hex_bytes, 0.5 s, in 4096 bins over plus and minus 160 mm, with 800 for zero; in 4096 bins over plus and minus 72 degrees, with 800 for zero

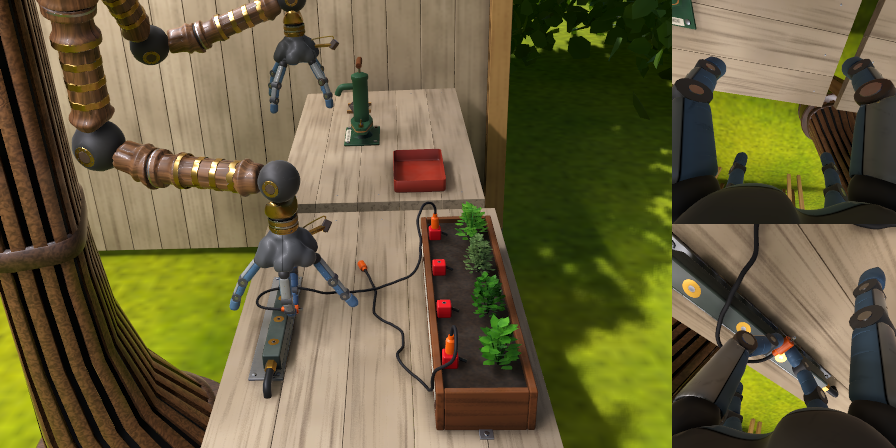R -144 865 1332, 0 100 0, -6 0 -100, 12, tips 0 -15 179, 128 0 172, 0 17 180, -121 0 174. L -145 665 2119, 0 100 0, 78 0 -63, 195, tips 0 110 179, 110 0 179, 0 -110 179, -110 0 179. Base. Camera 1731, -3 46 89, 100 6 0

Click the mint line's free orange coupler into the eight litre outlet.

8277FF8C18037FD7FEFFF800800800800800800800800800800800800800800800800800800000800800800800800800800800800800800800800800800
